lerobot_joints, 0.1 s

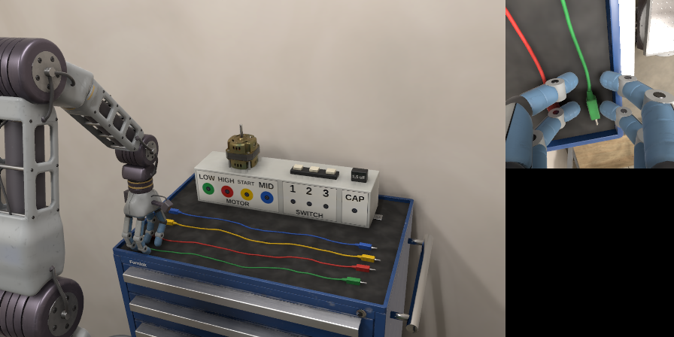R joints -3 10 130 1 45 -172, 646 25 19, -10 1 -100, -99 10 10, 22, tips 18 -19 146, 18 19 147, -18 19 147, -18 -19 147. Torso joints 402. Camera -199 -690 737, 81 39 -44, 40 -91 -6
{"j1.pos": -3.2, "j2.pos": 10.1, "j3.pos": 130.0, "j4.pos": 1.3, "j5.pos": 45.3, "j6.pos": -172.2, "grip.pos": 18, "thumb_x.pos": 18.4, "thumb_y.pos": -19.4, "thumb_z.pos": 146.4, "index_x.pos": 18.4, "index_y.pos": 19.0, "index_z.pos": 146.9, "middle_x.pos": -18.4, "middle_y.pos": 19.0, "middle_z.pos": 146.9, "ring_x.pos": -18.4, "ring_y.pos": -19.4, "ring_z.pos": 146.8, "t1.pos": 401.8}

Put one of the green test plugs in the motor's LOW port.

{"j1.pos": -3.7, "j2.pos": 8.5, "j3.pos": 132.4, "j4.pos": 0.6, "j5.pos": 40.5, "j6.pos": -171.2, "grip.pos": 11, "thumb_x.pos": 18.4, "thumb_y.pos": -16.0, "thumb_z.pos": 146.4, "index_x.pos": 18.4, "index_y.pos": 13.0, "index_z.pos": 146.9, "middle_x.pos": -18.4, "middle_y.pos": 13.0, "middle_z.pos": 146.9, "ring_x.pos": -18.4, "ring_y.pos": -14.4, "ring_z.pos": 146.8, "t1.pos": 401.8}
